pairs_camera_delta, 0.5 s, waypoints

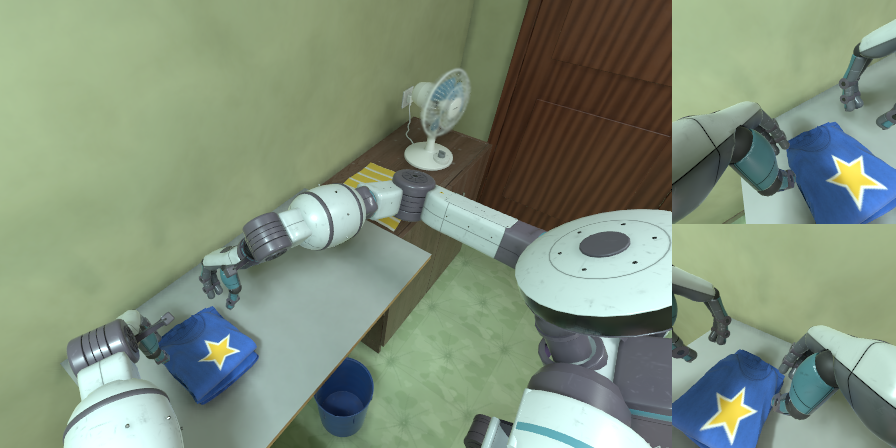R -279 177 978, -14 85 51, -80 -40 45, 38, tips 21 29 153, 30 87 155, 6 87 154. L -399 276 891, 19 62 76, 68 48 -56, 38, tips 21 -29 153, 30 -88 155, 6 -87 155. Camera 970, 0 -73 -69

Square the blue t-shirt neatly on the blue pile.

R: position x=+0 y=+0 z=+1 thumb thumb_x=+0 thumb_y=+0 thumb_z=+0 index index_x=+0 index_y=+0 index_z=+0 middle middle_x=+0 middle_y=+1 middle_z=+0 | L: position x=+70 y=+57 z=-57 rotation rx=+21.8 ry=-18.5 rz=+15.2 thumb thumb_x=+0 thumb_y=-1 thumb_z=+0 index index_x=+0 index_y=+1 index_z=+0 middle middle_x=+0 middle_y=-1 middle_z=+0
